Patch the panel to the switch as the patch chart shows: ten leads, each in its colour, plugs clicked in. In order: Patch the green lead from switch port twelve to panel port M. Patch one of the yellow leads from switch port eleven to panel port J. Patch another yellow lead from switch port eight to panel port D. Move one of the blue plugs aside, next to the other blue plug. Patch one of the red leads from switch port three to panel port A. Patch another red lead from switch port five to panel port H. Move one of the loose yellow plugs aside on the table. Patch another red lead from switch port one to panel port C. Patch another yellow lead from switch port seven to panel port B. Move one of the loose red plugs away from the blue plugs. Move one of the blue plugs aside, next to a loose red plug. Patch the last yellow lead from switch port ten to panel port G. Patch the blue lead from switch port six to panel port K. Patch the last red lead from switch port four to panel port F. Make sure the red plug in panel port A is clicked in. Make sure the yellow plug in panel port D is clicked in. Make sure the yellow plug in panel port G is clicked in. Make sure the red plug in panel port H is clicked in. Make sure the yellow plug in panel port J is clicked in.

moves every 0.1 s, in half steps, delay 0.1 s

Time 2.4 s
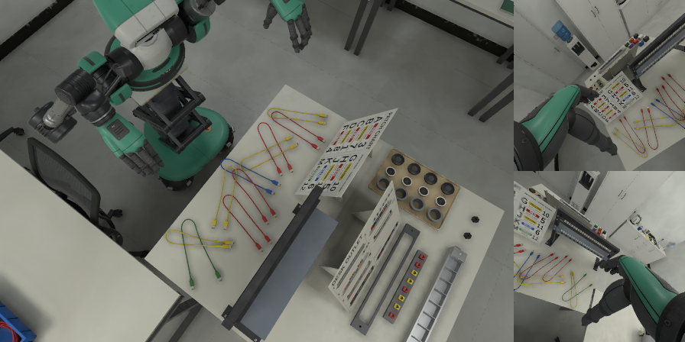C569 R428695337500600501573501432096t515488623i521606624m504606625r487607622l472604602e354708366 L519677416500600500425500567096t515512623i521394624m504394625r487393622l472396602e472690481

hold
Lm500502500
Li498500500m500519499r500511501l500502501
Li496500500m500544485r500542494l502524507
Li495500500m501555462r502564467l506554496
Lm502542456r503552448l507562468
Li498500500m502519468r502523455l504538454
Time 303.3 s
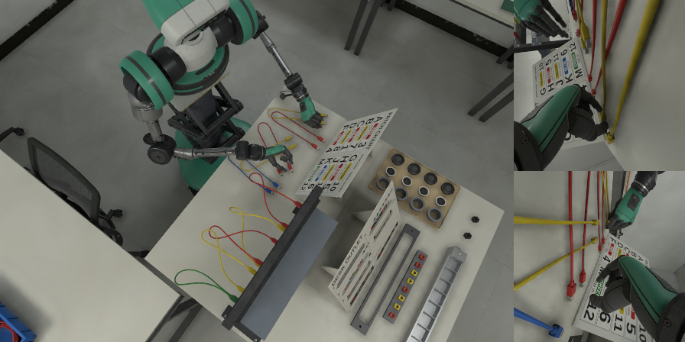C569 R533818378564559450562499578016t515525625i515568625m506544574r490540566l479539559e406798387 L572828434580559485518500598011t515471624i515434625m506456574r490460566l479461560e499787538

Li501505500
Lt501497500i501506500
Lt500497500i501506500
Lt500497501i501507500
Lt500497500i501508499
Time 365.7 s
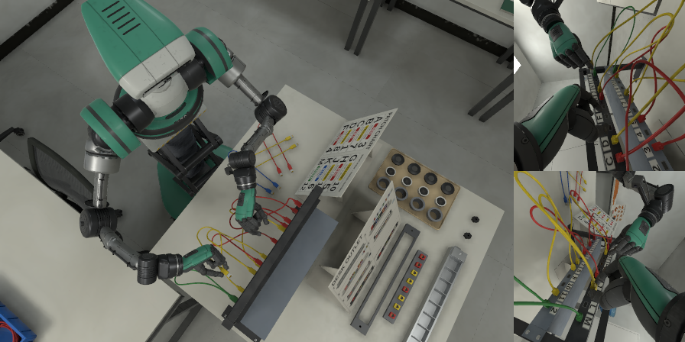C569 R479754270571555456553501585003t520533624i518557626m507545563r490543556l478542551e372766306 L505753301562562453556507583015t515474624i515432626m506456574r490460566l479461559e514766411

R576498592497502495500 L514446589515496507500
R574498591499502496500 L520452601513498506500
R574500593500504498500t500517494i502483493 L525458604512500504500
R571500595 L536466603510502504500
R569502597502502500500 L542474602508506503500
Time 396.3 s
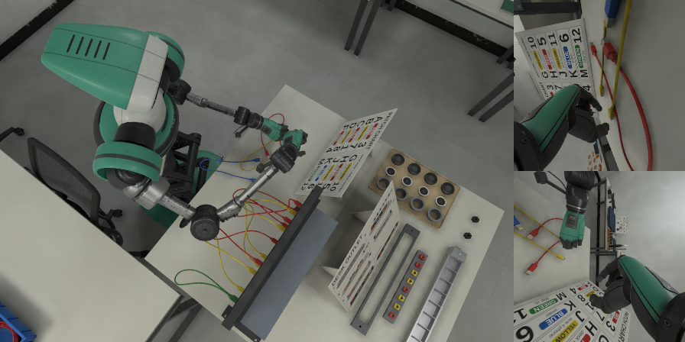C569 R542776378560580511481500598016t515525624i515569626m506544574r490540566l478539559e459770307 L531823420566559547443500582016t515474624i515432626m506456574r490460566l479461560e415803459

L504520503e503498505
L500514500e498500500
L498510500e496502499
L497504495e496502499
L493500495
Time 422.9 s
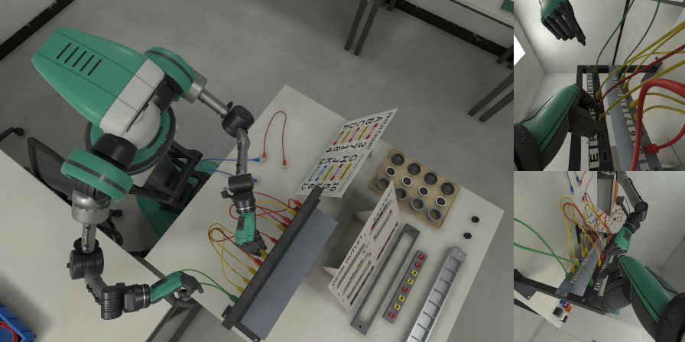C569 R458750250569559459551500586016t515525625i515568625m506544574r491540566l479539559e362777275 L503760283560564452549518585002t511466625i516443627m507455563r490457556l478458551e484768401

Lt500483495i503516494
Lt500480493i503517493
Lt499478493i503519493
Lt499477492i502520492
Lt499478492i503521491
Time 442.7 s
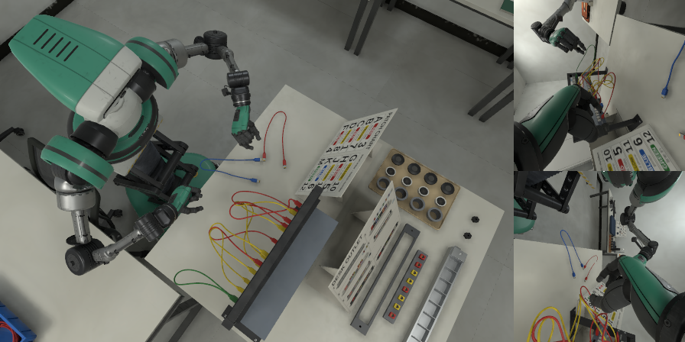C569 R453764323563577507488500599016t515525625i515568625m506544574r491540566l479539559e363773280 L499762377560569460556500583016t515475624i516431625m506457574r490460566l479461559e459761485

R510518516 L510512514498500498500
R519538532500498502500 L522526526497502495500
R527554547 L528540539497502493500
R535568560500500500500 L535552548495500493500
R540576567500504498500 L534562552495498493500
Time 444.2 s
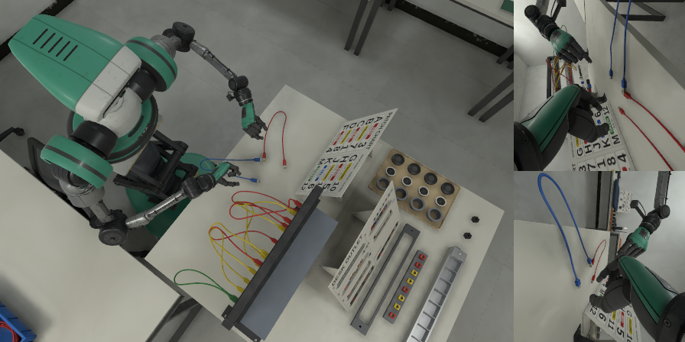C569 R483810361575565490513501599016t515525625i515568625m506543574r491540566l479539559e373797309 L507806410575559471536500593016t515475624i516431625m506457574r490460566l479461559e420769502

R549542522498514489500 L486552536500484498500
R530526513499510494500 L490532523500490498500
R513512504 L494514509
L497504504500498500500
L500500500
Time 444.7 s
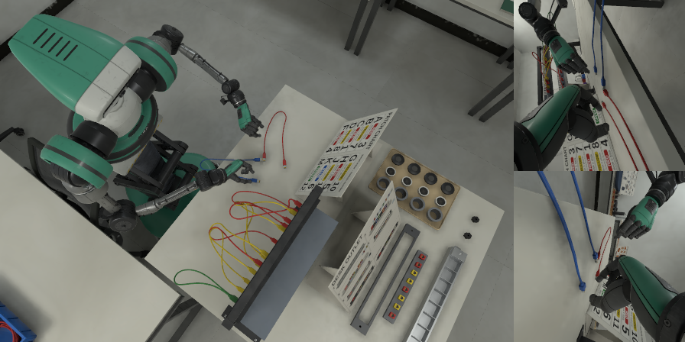C569 R494819366578559481524500597016t515525625i515568625m506543574r491540566l479539559e376800320 L504817418579558481524500597016t515475624i516431625m506457574r490460566l479461559e409772501

R500500500
hold
hold
R502504498
R507512497
R511522498500498498500
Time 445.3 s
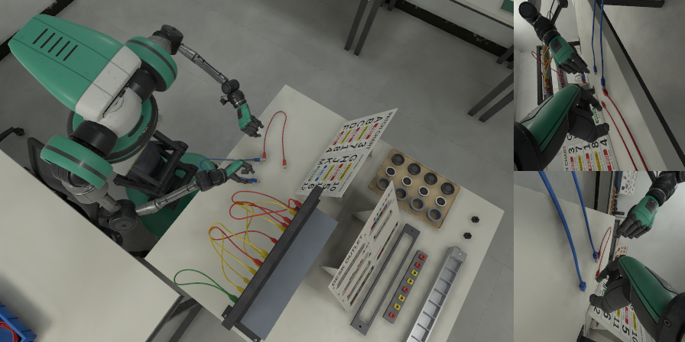C569 R494819366578559481524500597016t515525625i515568625m506543574r491540566l479539559e377800320 L504817418579558481524500597016t515475624i516431625m506457574r490460566l479461559e409772501

R512526498500496498500
R509528497 L500500500
R505524497
R500518498
R500512500
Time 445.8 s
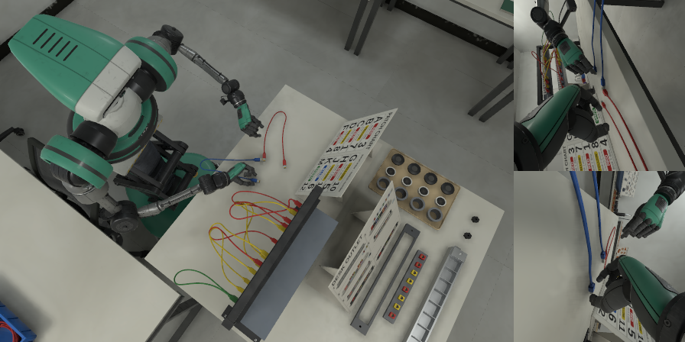C569 R496826365579559482522500597016t515525625i515568625m506543574r491540566l479539559e378800319 L504817418579558481524500597016t515475624i516431625m506457574r490460566l479461559e409772501

hold
R500502500
hold
Rt500506500i500495500
hold
Rt500506500i500495500
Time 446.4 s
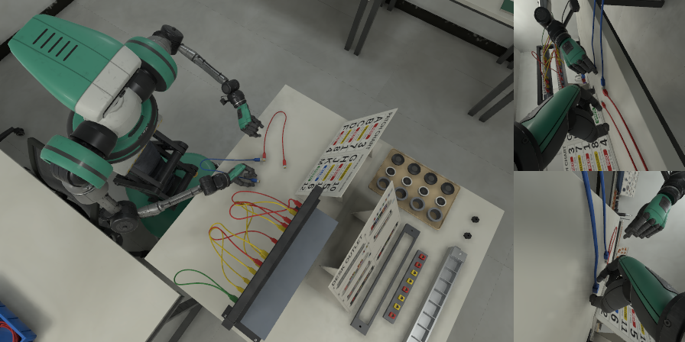C569 R496827365579559482522500597015t515526625i516567626m506543574r491540566l479539559e378799318 L504817418579558481524500597016t515475624i516431625m506457574r490460566l479461559e409772501

Rt500505500i500495500
Rt500505500i500495500
Rt500505500i500494500
Rt500506500i500494500
Rt501507498i501493498r499501499
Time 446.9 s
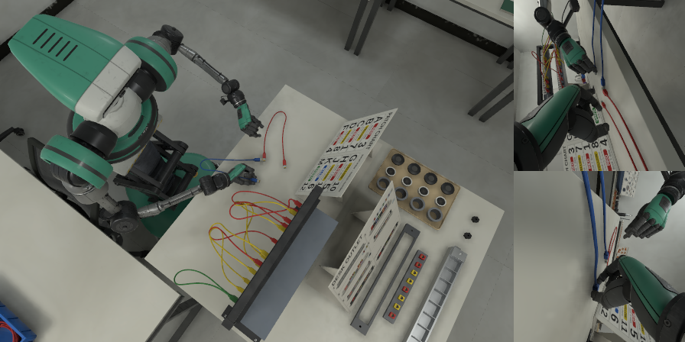C569 R496827365579559482522500597003t515534625i516560626m506543574r491540566l479539559e378799318 L504817418579558481524500597016t515475624i516431625m506457574r490460566l479461559e409772501

Rt501514495i502487495m500500497r500500497l500500498
Rt502519492i503481492
R500496500r500500497l501500497
R500492500t502520492i503481492m501500497r500500497
R499484496t502520493r500500497l501501498 L498500498
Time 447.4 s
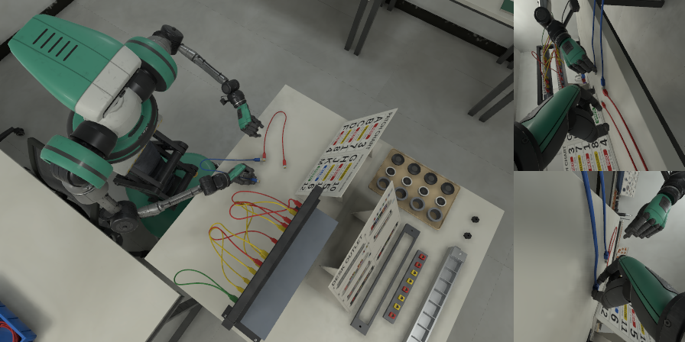C569 R496827365579559482522500597001t515535624i516559626m506544571r490540564l479539557e378799318 L504817418579558481524500597016t515475624i516431625m506457574r490460566l479461559e409772501

R496478489m500500497r500500497l500500498 L499500494500498500500
R494474475m500500497r500500497l500500498e492498485 L495500479500494500500
R491474458 L491502458500490500500
R489478445m500500497r500501497l500501498 L485504433500482500500e465584427
R486480435 L480504410500476500500e443612379
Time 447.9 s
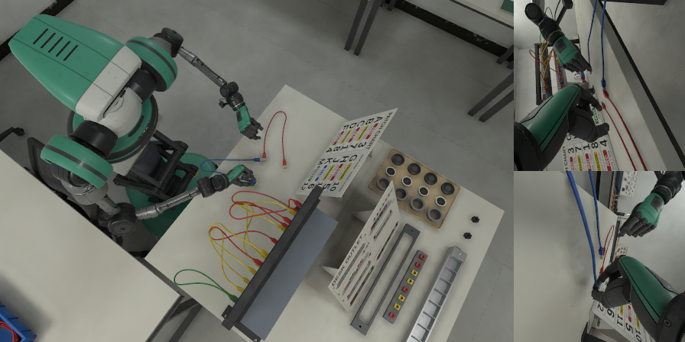C569 R495822361579559482522500597001t515535624i516558625m507544567r491540559l479540554e376799315 L503818414579559484520500598016t515475624i516431625m506457574r490460566l479461559e408776498

R486486437m500500497l500501498 L477504397500472500500
R488488447 L478502399500472500500
R493492466m500501498r499501499l500501499 L483502418500478500500
R497494483 L489502445500486500500
R499498494 L493502470500492500500e488512460
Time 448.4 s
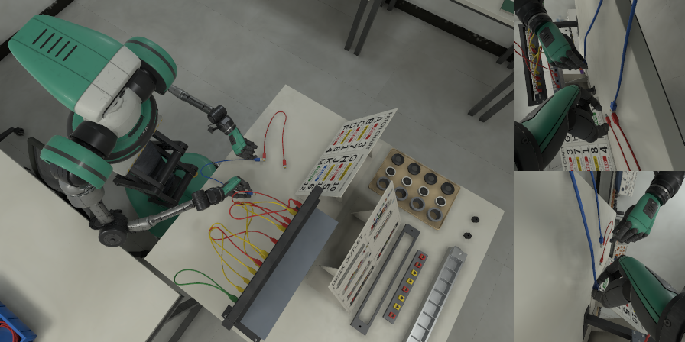C569 R492819347579559482522500597001t515535624i516558626m507544564r490541557l479541551e372795305 L498819391581559500500500600016t515475624i516431625m506457574r490460566l479461559e394798466

Rm500500499r500502499
hold
hold
hold
hold
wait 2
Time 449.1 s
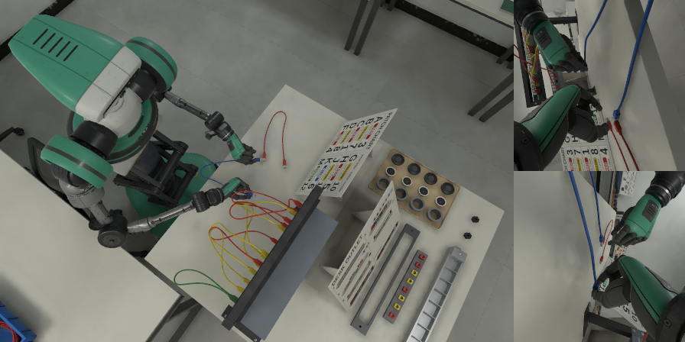C569 R492818347579559482522500597001t515535624i516558626m507545563r490543556l478542551e372795304 L497819388581559503496500600016t515475624i516431625m506457574r490460566l479461559e393799461

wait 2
L504506501
L508514501500502500500e521498522
L512522500500506500500e534494538
L512530500500508500500e537494536
L508530499e521496522
L504528501e509498510
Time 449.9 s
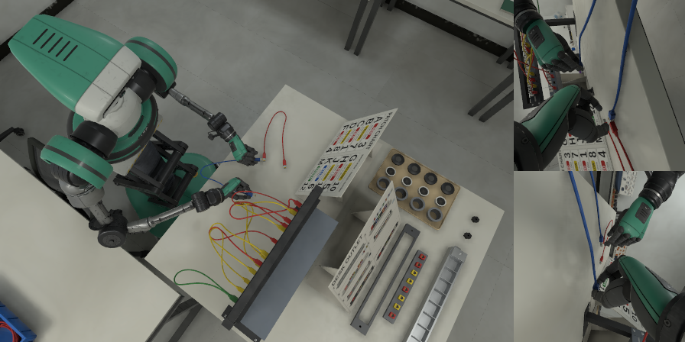C569 R492818347579559482522500597001t515535624i516558626m507545563r490543556l478542551e372794304 L499823388581559501499500600016t515475624i516431625m506457574r490460566l479461559e398799466

L502518498e504498503
L500512500e502500500
hold
hold
L500502500
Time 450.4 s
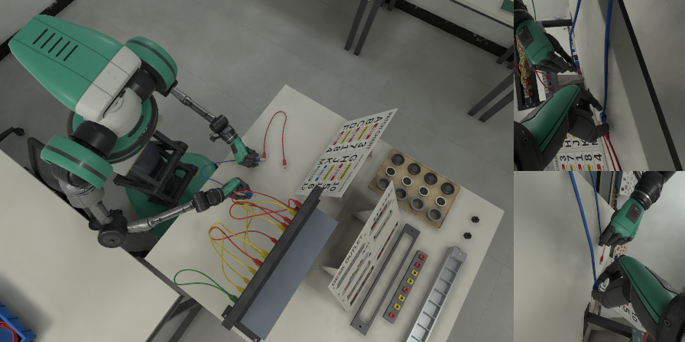C569 R492819347579559482522500597001t515535624i516558626m507545563r490543556l478542551e372795304 L499828388581559500500500600016t515475624i515431625m506457574r490460566l479461559e399799467

R500500500 Lt500497500i500502500
Lt500495500i500505500
hold
Lt500496500i500506500
Lt501496500i501506500
Lt501496500i501507500
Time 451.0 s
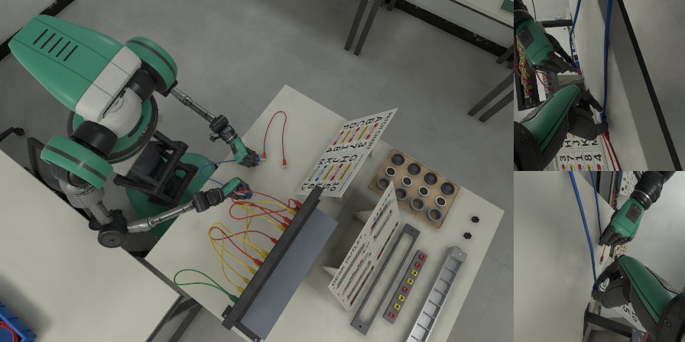C569 R492818347579559482522500597001t515535624i516558626m507545563r490543556l478542551e372795304 L499828388581559500500500600010t514470624i515434626m506457574r490460566l479461559e399799467

Lt500496500i501508499
Lt500496500i501508499
Lt500496500i501508499
Lt501498499i501505498
Lt501491497i502512496m500500498r500500498l500500499
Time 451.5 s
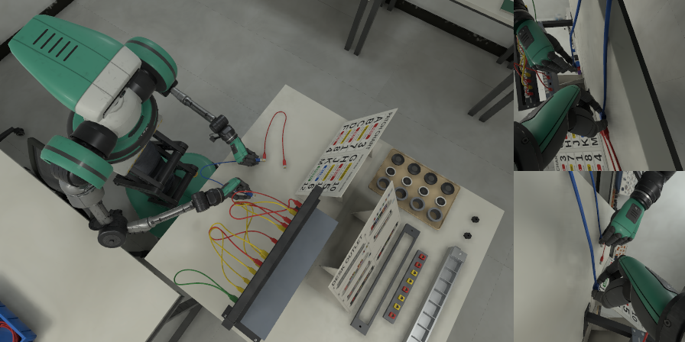C569 R492818347579559482522500597001t515535624i516558626m507545563r490543556l478542551e372795304 L499828387581559500500500600003t515466625i515440626m506457574r490460566l479461559e399799467

Lt502484494i503518493m500500497r500500497l500500497
L500500502t502482493i503519493
L500494502t502482494m500500497r500500497l501500497
L500484502m500500497r500500497l501499498
L500470500t501488496i502513495m500500497l501499498
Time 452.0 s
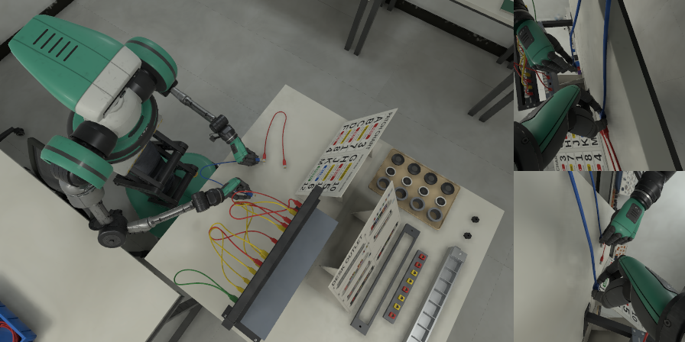C569 R492819347579559482522500597001t515535624i516558626m507545563r490543556l478542551e372795304 L499828388581559500500500600001t515465624i516441626m506456571r490460563l479461556e399799467

L500460500t500493498i501508498m500500497r500500497l500500498
L500462500m500500497l500500498
L500472500m500500497r500499497l500500498
L500486498t501492498i502509497m500500497l500499498
hold
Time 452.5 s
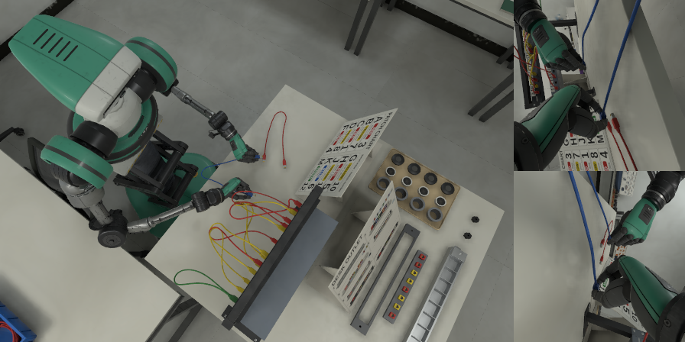C569 R492818347579559482522500597001t515535624i516558626m507545563r490543556l478542551e372795304 L499820388581559500500500600002t515466624i516441626m506456567r490460559l479460553e400799467

Lm500500497r499499499
hold
Lm500499498r499499499l500499499
hold
hold
R499490508 L506492501500502500500
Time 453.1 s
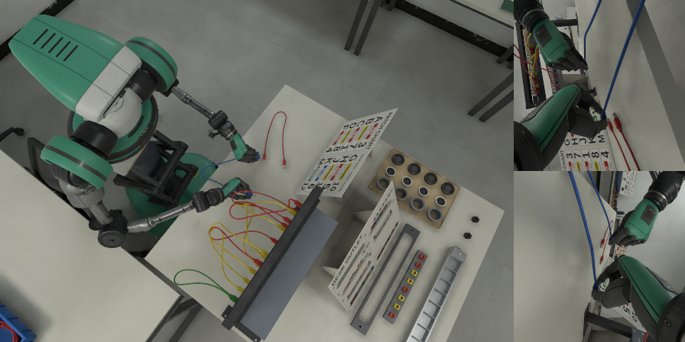C569 R492818347579559482522500597001t515535624i516558626m507545563r490543556l478542551e372795304 L499819388581559500500500600003t515466624i516442626m506455563r490458556l478458551e400799467

R497480518 L512480500
R496460538500500502500 L527462498500502498500e531504497
R495444554499500504500 L537448498500504498500e546504493
R494426570501498506500 L549432498499506496500t502491497i500508497r500499500
R493418578501498506500 L555424497499506496500
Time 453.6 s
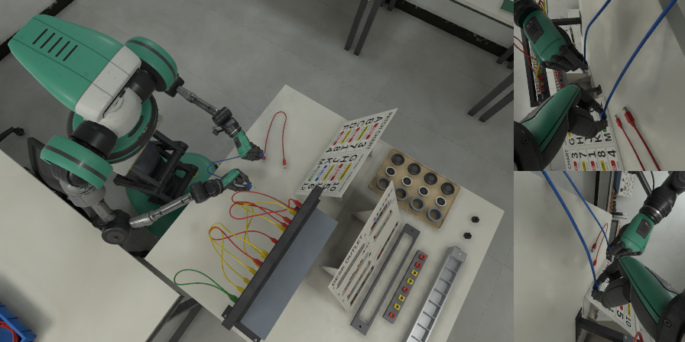C569 R491810355578560482522500598001t515535624i516558625m507545563r490543556l478542551e374796308 L505811387582558498503500600003t515466624i516442626m506455563r490458556l478458551e406799467

R493412582501500506500e553508549 L560420496499506496500
R493412582501500506500e559504550 L560420496501506496500
R491412580501500506500e573484524 L558420495501506496500t501491497i501509497
R492414572501500504500e584462492 L552420492499506496500i501508498
R491420543501500504500e577450466 L539424482499508496500i501509497
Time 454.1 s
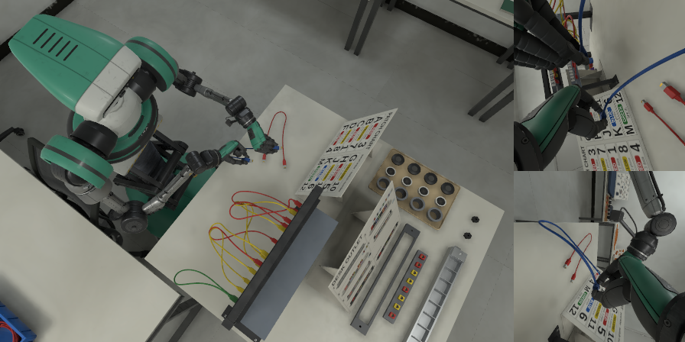C569 R489789375575564483522501598001t515535624i516558625m507545563r490543556l478542551e389796317 L520792386583555494508500600002t515465624i516441626m506455563r490457556l478458551e427798465

R491430507502502502500e553456464 L523430469498510498500t501492498
R488442460502504500500t504520493 L504436452500510498500
R488450423500506500500 L486442439500512500500
R488454401500506498500 L475444431500514500500e545490451
R487456392500508498500 L471446428500514500500e541490446
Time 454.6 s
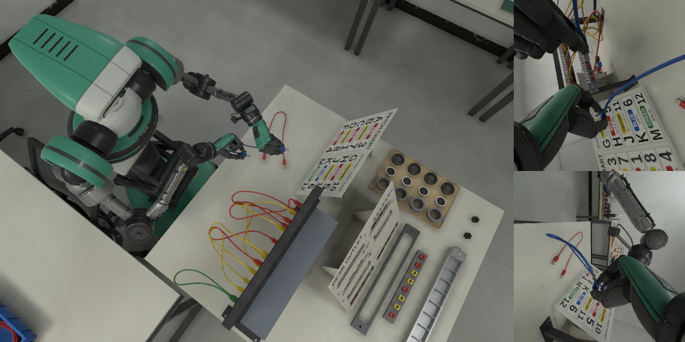C569 R487773369574565480525501597001t515535624i516558625m507545563r490543556l478542551e398787308 L522775375583554486516500599003t515466624i516442625m506455563r490457556l478458551e443794459

R488458389500508498500 L472446426500514500500e542486442
R488460389498508498500 L472448426500514502500
R488466389498508498500 L474454427500514502500
R488474387498508498500 L476462427500512502500
R487482384498508498500e446486459 L478470425500512502500
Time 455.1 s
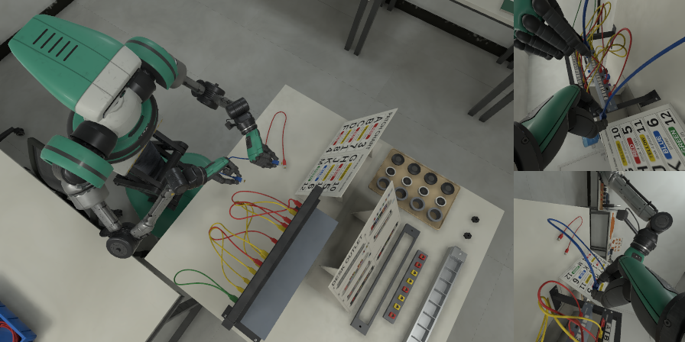C569 R484764341574563476531500595001t516535624i516558625m507545563r490543556l478542551e389782294 L515763356581554477528500596003t515466624i516442625m506455563r490457556l478458551e453790445

R485488382498510498500 L480474424500514502500i501508498
R485494382498510500500 L482480422500514502500
R485494382498508500500 L482478422500514502500t501490497e526470452
R483492384498508498500t501520493 L482480422500514502500t501491497e536460467
R481492383498508498500 L484480424500514502500t501490497i502510497r500500499e542452477
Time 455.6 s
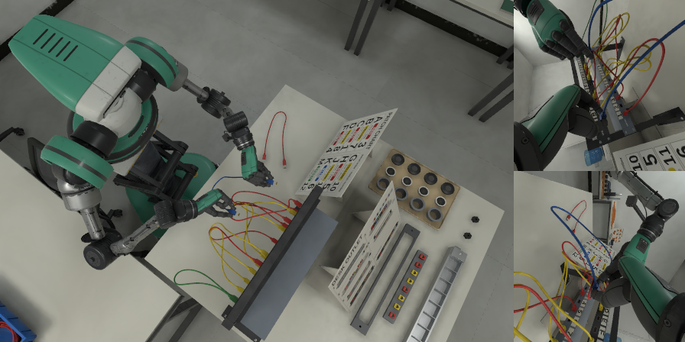C569 R480761312573562470537500593001t516535624i516558625m507545563r490543556l478542551e375778285 L510757337577556468538500592002t516465624i516441626m506455563r490457556l478458551e460784431

R477492385498508498500 L484486424500514502500t501488496i502513495e537452474
R472490386498510500500 L484488422500514502500t501487496i502515495e533450473
R468488387498510500500 L485492420500514502500t502485495i503516494e533446473
R466488387498510498500 L486494423500514502500t502483494i503517493e533442475
R464490389500508498500 L486496423500514502500t502482494i503518493e529440472
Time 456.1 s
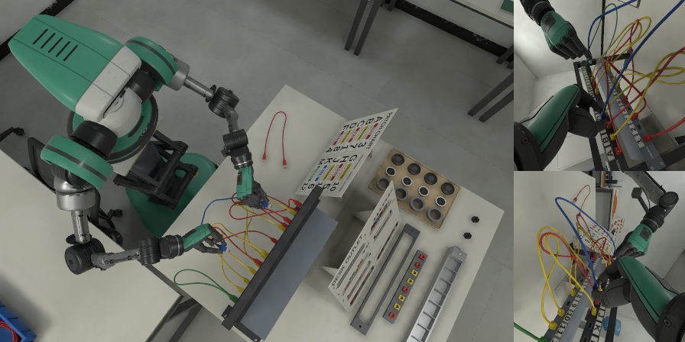C569 R473758283572560464544501590001t515535624i516558625m507545563r490543556l478542551e362773280 L506754317572557460548500587002t516465624i516441626m506455563r490457556l478458551e469772424

R463488391498508498500 L488498423500512502500e521442469
R467488403498508500500 L491510432496512499500e507466469
R473490418498508500500 L493526442491510494500e494496477
R483494444 L499550459486510488500e485528495
R491496468 L503568472483508483500
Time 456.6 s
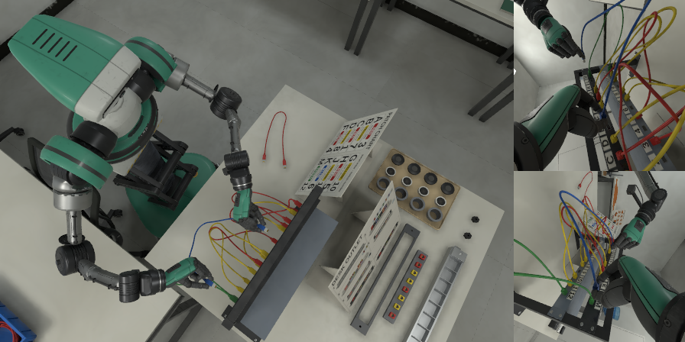C569 R465756258570559460550500587001t515535624i516558625m507545563r490543556l478542551e356770279 L503757299569555453556501583001t516465624i516442626m506455563r490457556l478458551e472762417

R496498487 L509580485479504480500
L510580491479502480500t501485494i503515494
L507576493482502485500t501483494i503519493
L508566491489504492500t501482493
L508546487501502508500t501485495i503517494
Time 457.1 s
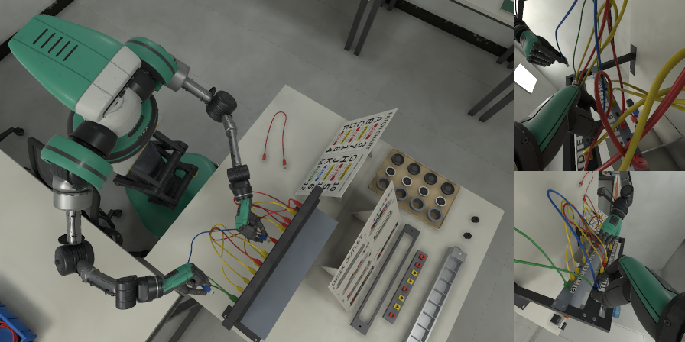C569 R464755256570559459550500587001t515535624i516558625m507545563r490543556l478542551e356770278 L505775295574536443560505580001t515465624i516441626m506455563r490457556l478458551e467773421

L507530483511502520500t501491497i502512496
L505516481518500527500t501492498i502510497
L505512481519500530500
L504506487516500525500i502511496
L501504492512502516500t501490497
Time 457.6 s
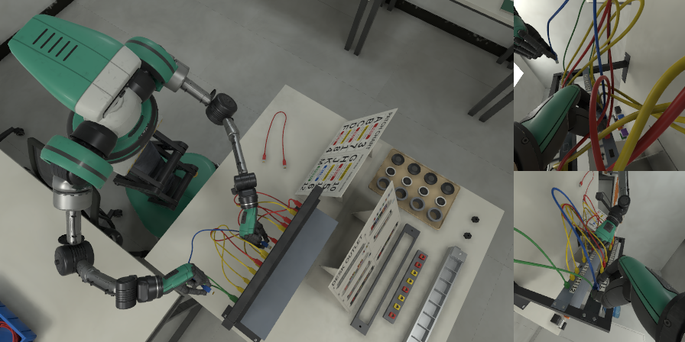C569 R464755256570559459550501587001t515535624i516558625m507545563r490543556l478542551e356770278 L507783291565555448559507581002t515466624i516441626m506455563r490457556l478458551e468769415

L501502496507502507500t501491498i501510497
hold
hold
hold
hold
